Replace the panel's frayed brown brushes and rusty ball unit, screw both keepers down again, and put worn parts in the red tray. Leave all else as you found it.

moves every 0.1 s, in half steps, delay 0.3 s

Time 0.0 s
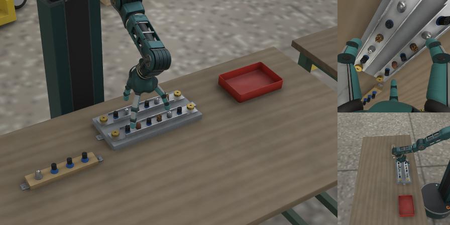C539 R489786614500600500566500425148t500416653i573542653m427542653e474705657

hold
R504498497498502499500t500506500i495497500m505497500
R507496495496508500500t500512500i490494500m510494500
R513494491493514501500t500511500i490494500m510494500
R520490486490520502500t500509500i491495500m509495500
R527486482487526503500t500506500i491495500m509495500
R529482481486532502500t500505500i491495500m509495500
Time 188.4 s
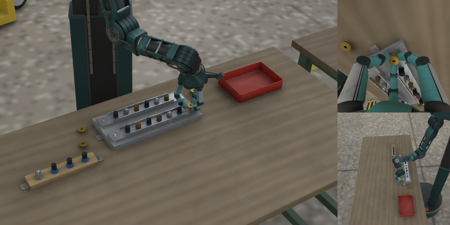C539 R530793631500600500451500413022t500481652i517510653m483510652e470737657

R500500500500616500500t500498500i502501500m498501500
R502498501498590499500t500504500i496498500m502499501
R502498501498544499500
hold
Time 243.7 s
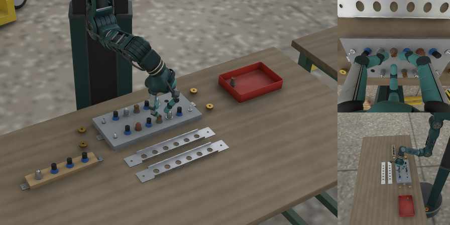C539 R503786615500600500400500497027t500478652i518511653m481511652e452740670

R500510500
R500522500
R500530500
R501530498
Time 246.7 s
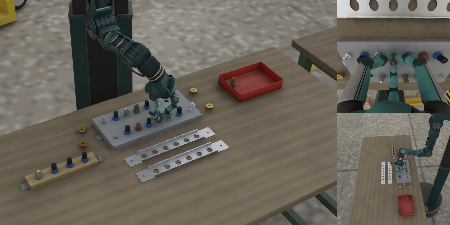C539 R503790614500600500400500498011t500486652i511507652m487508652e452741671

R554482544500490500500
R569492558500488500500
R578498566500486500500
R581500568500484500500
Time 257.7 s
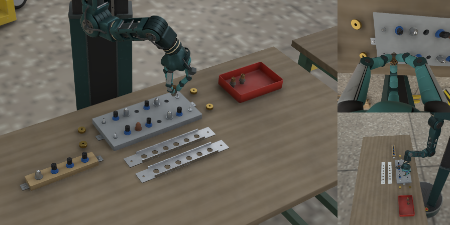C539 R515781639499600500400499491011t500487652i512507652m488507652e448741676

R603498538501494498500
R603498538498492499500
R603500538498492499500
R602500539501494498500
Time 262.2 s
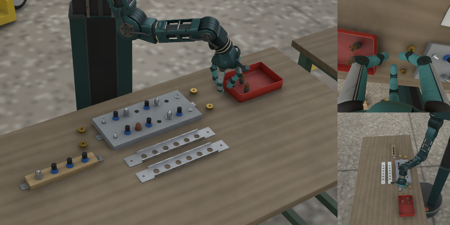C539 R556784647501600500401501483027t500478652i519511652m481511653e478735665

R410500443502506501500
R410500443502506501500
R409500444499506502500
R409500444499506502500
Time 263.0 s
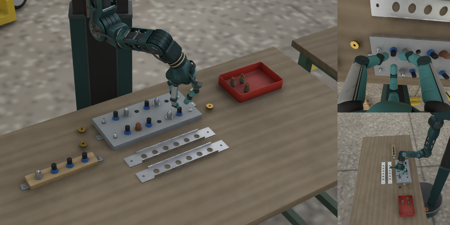C539 R517784623501600500400501492027t500478652i519511652m481511653e456740668

R413500445500506503500
R425500452
R438502462499502502500
R459506474
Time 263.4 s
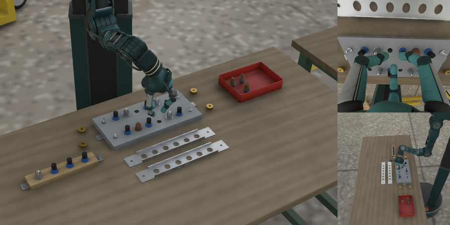C539 R498784611501600500400501496027t500478652i519511652m481511653e453740669

R477510484
R491508492
hold
hold
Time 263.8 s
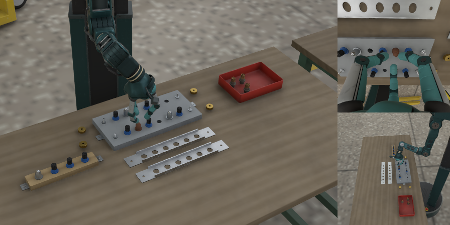C539 R487785604500600500400500497027t500478652i519511652m481511653e452740667

hold
R500510503
R500522503
R500530503
R500532500
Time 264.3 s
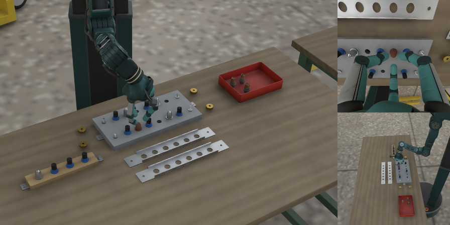C539 R486786604500600500400500497027t500478652i519511652m481511653e452740666

R500526500
R500516500
R500508500
hold
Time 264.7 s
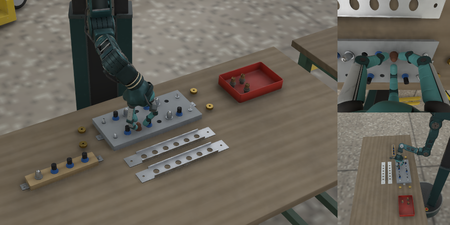C539 R486792604500600500400500497027t500478652i519511652m481511653e452740667

hold
Rt500503500i498499500m503499500
Rt500508500i493496500m507496500
Rt500501499i498499499m502499499
Rt500505498i494496497m507496497
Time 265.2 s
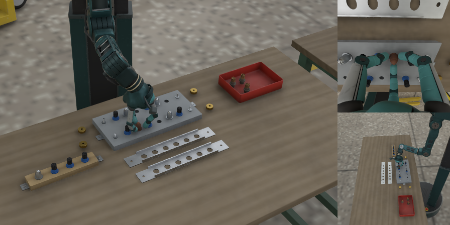C539 R486794604500600500400500497027t500478652i519511652m481511653e452740667

Rt500504500i497498500m504498500
Rt500503501i498499501m503498501
Rt500499500i501500500m501500499
Rt500502498i495497497m505497496
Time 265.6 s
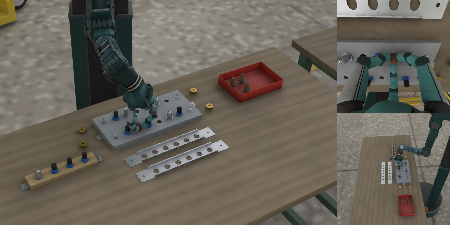C539 R486794604500600500400500497016t500483651i514508651m486508651e452740667

Rt500505496i491495494m509495494
Rt500506497i491495495m509495495
hold
hold
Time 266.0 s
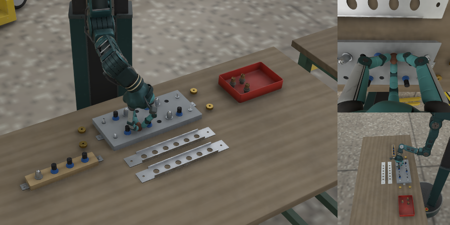C539 R486794604500600500400500497015t500484652i514508651m487508652e452740667

R500500500
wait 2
R500492500
R500480500
R500462500
R502450501
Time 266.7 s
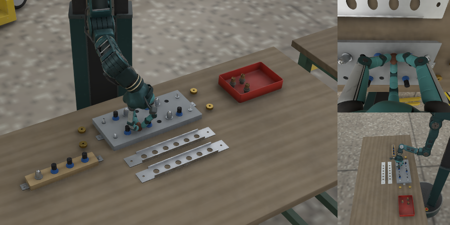C539 R486794604500600500400500497014t500485651i513507651m487507651e452740667

R509450508500498500500
R525458517500494500500
R549474535500490500500
R571488549502486501500
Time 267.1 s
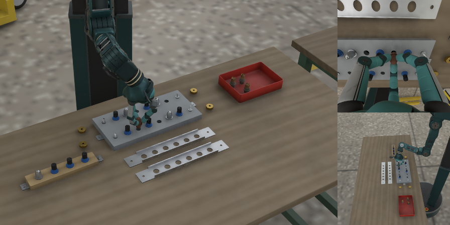C539 R486787604500600500400500497014t500485651i513507651m487507651e452740667

R585496561503482500500
R592498564501480498500
R594500566500478497500
R592500564501476498500
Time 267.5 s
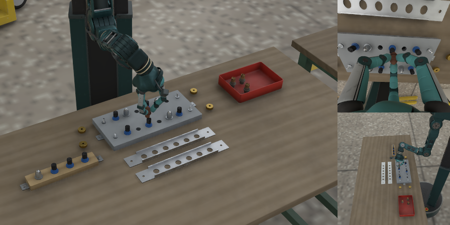C539 R495781611499600500400499490014t500485651i513507651m487507651e453740668

R592498564501476498500
R593500563501476498500
R594500566501476498500
R594500566501476498500
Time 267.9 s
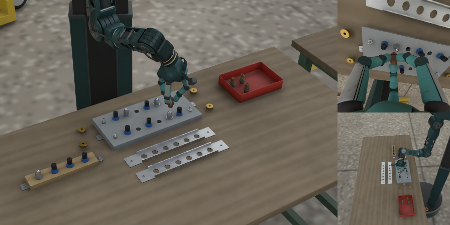C539 R515781624499600500403499475014t500485651i513507651m487507651e456740668

R592498564500476497500
R592498564501476498500
R592500564501476498500
R593500563501476498500
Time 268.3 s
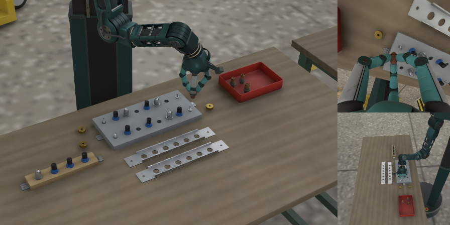C539 R534781638499600500409499458014t500485651i513507651m487507651e464739665

R593500563501478498500
R590498563501480498500
R583500560500484497500
R572502551500486497500
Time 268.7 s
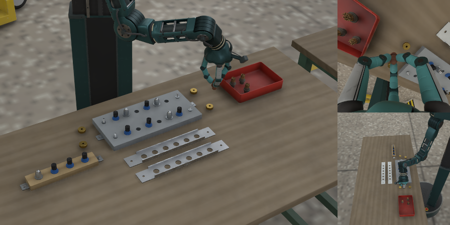C539 R554781652499600500418500443014t500485651i513507651m487507651e478735664

R551506536501490498500
R530510520501494498500
R512508507
hold
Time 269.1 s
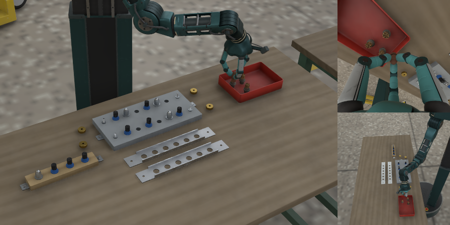C539 R571781664500600500426500433014t500485651i513507651m487507651e494728665

hold
hold
R500500500
R500508500
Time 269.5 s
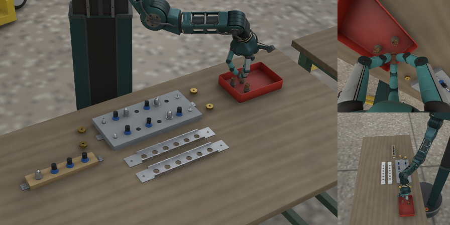C539 R576783667500600500428500431014t500485651i513507651m487507651e498726666

R500522497
R500538497
R500546497
R498544499
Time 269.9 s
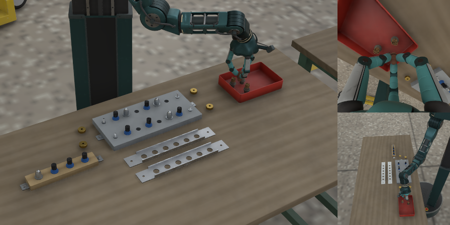C539 R575783667500600500428500431014t500485651i513507651m487507651e497726666

R498532499
R500518500t500503499i496498498m504498498
Rt500499500i499500500m501500500
R500502500i501500500m499500500
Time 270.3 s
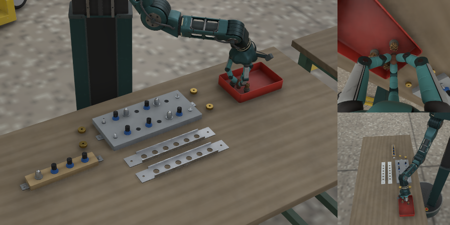C539 R575792666500600500427500431014t500485651i513507651m487507651e498725665

Rt500498500i501501500m499501500
Ri501501500m499501500
hold
hold
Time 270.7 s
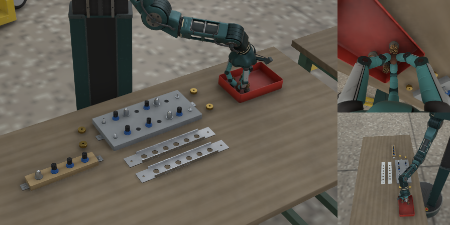C539 R575794666500600500427500431016t500483651i514508651m486508652e499725665

hold
R499482502
R498464499t500499500i501501500m499501500
R489454494500502500500t500498500i502501500m498501500
R477454484500508500500t500497501i503502501m497502501
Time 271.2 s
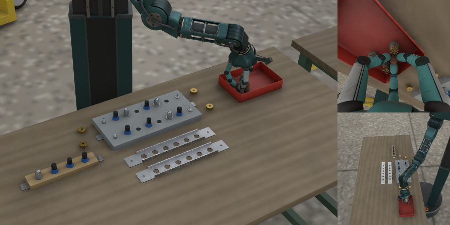C539 R575794666500600500427500431018t500482651i515509651m485509652e499725665

R454466465499514502500
R432482447500518503500t500498501i502501501
R417494438502522501500m499501500
R412498434500524500500i501501500
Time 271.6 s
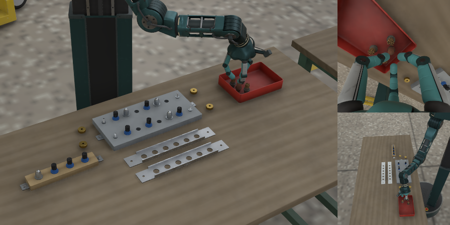C539 R572785664501600500425501434023t500480652i517510652m483510652e495727665

R411502435499526502500
R411502435499526502500
R412500434499526502500
R410500433499528502500
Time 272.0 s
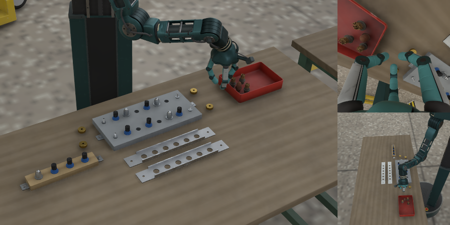C539 R557784653501600501417501445025t500479652i518510652m482510652e480734664

R410502433500530500500
R410502433500530500500
R412500434499530502500
R412500434500530503500
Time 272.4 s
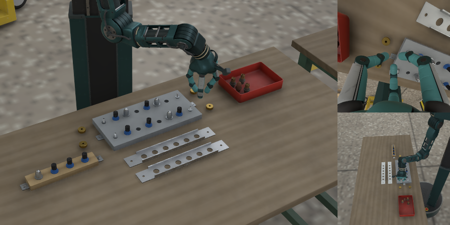C539 R536784637501600500406501465026t500479653i519511652m482511652e466739665

R412502434500530503500
R413502432499532502500
R412500434499532502500
R410500433499532502500
